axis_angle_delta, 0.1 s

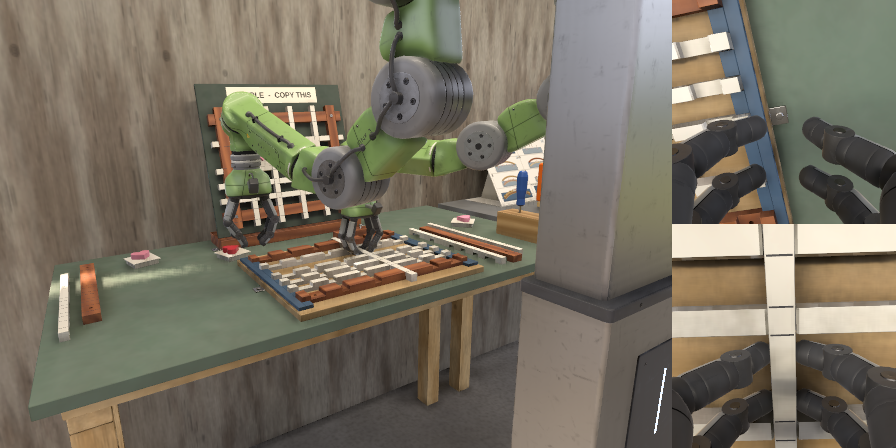R 513 5 873, -1 0 -100, 1 100 0, 12, tips 18 -14 146, 18 14 146, -18 14 146, -18 -14 146. L 470 306 965, -1 0 -100, 21 98 0, 22, tips 18 19 146, 18 -19 146, -18 -20 146, -18 19 146. Base. Camera -398 591 1210, 85 -48 -24, -50 -87 -3

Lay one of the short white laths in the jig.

right position: -0.1 0.0 0.0; rotation: -0.03 0.95 0.32 0.1; gripper: 1.5; thumb: 0.0 -0.2 0.0; index: 0.0 0.2 0.0; middle: 0.0 0.2 0.0; ring: 0.0 -0.1 0.0
left position: 0.0 0.0 0.0; rotation: 1.00 -0.05 0.01 0.1; gripper: 2.2; thumb: 0.0 0.0 0.0; index: 0.0 0.0 0.0; middle: 0.0 0.1 0.0; ring: 0.0 0.0 0.0
base: 0.0 0.0 0.0
